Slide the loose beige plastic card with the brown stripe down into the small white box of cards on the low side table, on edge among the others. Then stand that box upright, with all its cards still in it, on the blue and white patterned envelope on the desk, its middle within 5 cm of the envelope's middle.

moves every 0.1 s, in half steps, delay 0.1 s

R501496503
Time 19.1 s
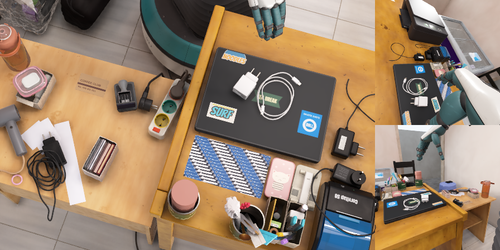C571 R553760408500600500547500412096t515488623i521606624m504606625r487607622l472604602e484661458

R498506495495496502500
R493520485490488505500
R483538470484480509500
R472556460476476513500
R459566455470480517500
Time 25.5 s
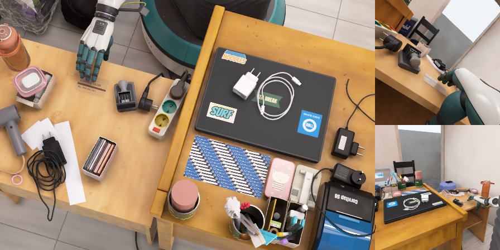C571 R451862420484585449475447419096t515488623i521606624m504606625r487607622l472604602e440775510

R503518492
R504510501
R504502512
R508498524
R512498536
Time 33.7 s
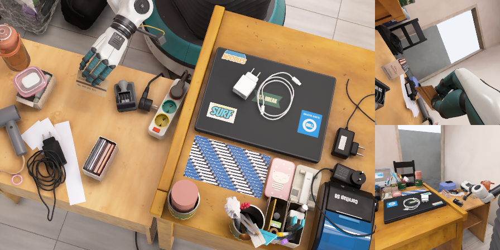C571 R453829393439565454498442419000t516541623i521554625m504553625r488551621l472551609e439774491

R521478425532482512500
R519478426532482512500
R516480427531480509500
R515482431530478507500
R511480436530476505500
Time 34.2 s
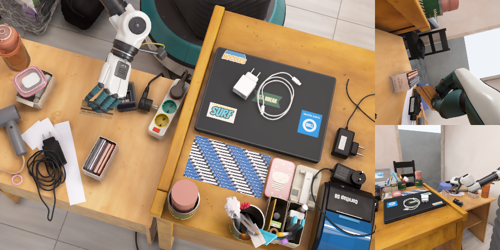C571 R458825373440571464519469407000t516541623i521554625m504553625r488551621l472551609e440769476

R509482441529476502500
R507482447527474501500t499507498i499492498
R507484453525472501500
R504484459523470500500
R502488465522470498500
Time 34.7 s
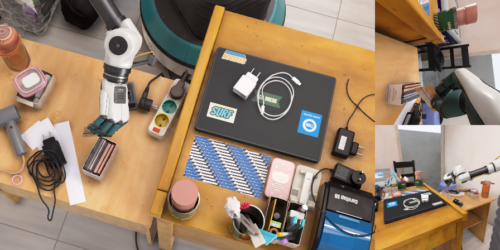C571 R460822359447579469543493410000t515540623i521553626m504552625r488551621l472551609e442766467

R500488470520468497500t500509497i500492497m500497499l500499500
R499490474518466496500
R499490480516466497500
R499494487514464497500
R495496492510462495500
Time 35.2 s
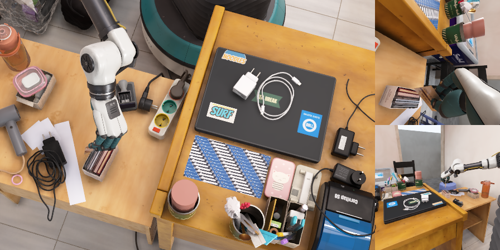C571 R460820351459586468568506427000t515541623i522553626m504552625r488551621l472550609e445765461

R493500495507462494500
R494504500505464493500
R495506502500462494500
R496508505496462492500
R496510505494464493500
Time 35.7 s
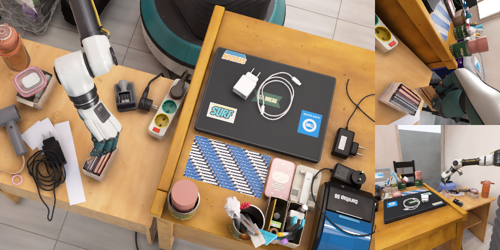C571 R459823350477588459589502455000t515541623i522553626m504552625r488551621l472550609e446763457

R498518506494472493500
R500526504494480493500
R502528505
R502526505498496499500
R500514504
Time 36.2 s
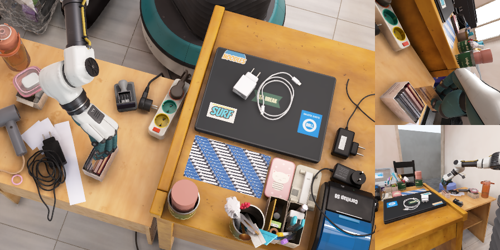C571 R459830350488587453595497470000t515541623i522553626m504552625r488551621l472550609e451769455

hold
hold
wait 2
Ri499491496r500499499
R500492506
hold
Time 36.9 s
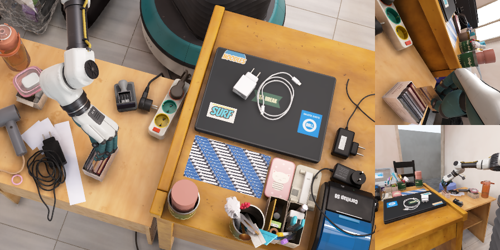C571 R459831350488587453595497470000t515540623i521553625m504552625r488551621l472550609e451769455

hold
R500496504
hold
hold
R500498504
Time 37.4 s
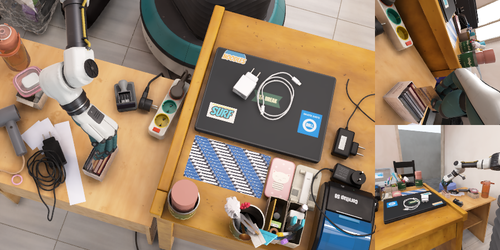C571 R458831350488587453595497470000t515540623i521553625m504552625r488551621l472550609e451769455

R500502504500502500500
R500506504
R500506504503502499500
R500504504
R500500504500500500500
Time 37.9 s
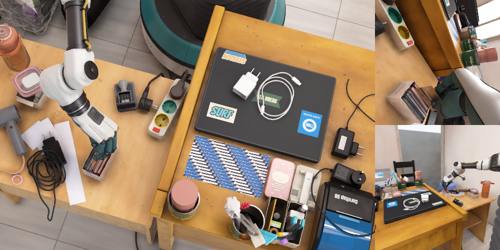C571 R458833350488588454595496468000t515540623i521553625m504552625r488551621l472550609e452771455

R498498506
R493496506
R493496508
R492496510
R493494508
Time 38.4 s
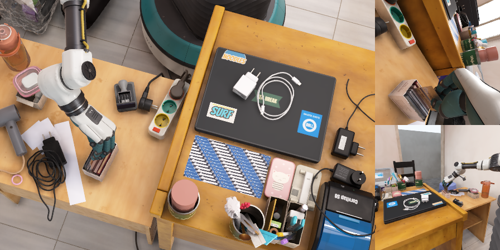C571 R457834351488588454595497469000t515540623i521553625m504552625r488551621l472550609e451770455

R493494506
Rt499509497r499500500
hold
R500498504
R500502504
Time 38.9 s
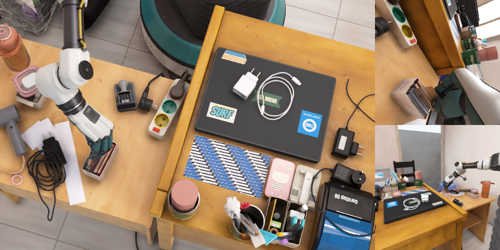C571 R455834352488588454595497469000t515540623i521553625m504552625r487551621l472550609e451770455

R500504504
R501506503
R501506503
R501506503502500501500
R501506503503500499500
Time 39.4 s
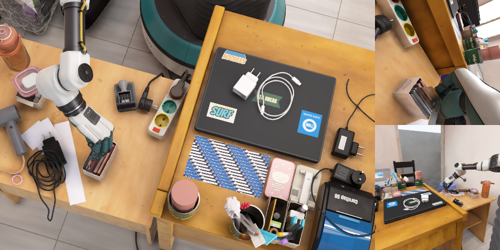C571 R455837351488588454595497469000t515540623i521553625m504552625r487551621l472550609e453772454

R502504501505500498500
R499504502505500498500
R500502500505500498500
R500502500505500498500
R502502501508500496500
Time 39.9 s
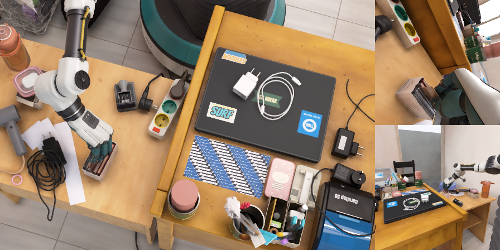C571 R455839351490591459595496468000t515540623i521553625m504552625r487552621l472550609e458774450

R501502503
R503500503504500500500
R500498504503500499500m501497499r501498500
hold
hold
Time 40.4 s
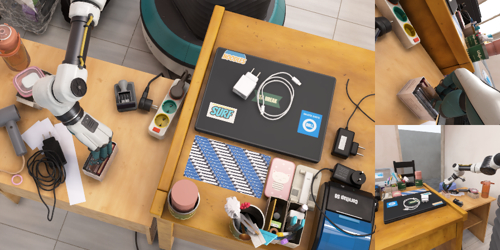C571 R455841350492592462595495468000t515540624i521553625m504552625r487551622l472550609e462774446

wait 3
R502494505
hold
hold
R502492505t500504498i499496498m500499499
R502490505t499500500i500499500m500499500r500499500
R502488505t500498500i500502500m500502500r500502500l500502500
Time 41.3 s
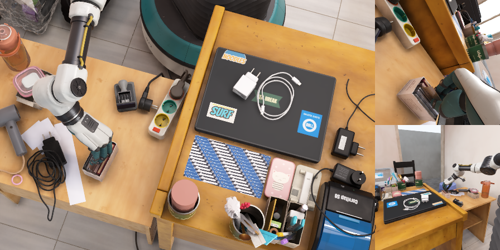C571 R455840350492592462595495469000t515540623i521553625m504552625r488551622l472550609e462774446

R502488505t500496500i500504500m500505500r500505500l500505500
R502488505t500489500i500514500m500513499r500512500l500513500
Rt500477501i500523500m500522500r500522500l499526500
R503494503496504505500t500469501i500530500m500526501r500533500l501529501
R506498502491506507500t500475500i500524499m500525500r500527500l500527499
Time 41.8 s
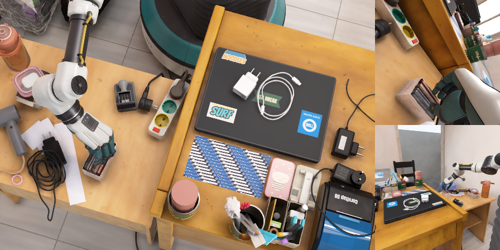C571 R456839350492592462595495468035t515522625i521572626m504571625r487569622l471571610e460774448

R509512503486508508500i500514500m500516500r500517499l501516497
R511528504483510511500l501508497
R509538505483510513500m500503500
R507542505483508511500t500499500l500501500
R505534504486506508500l500499501
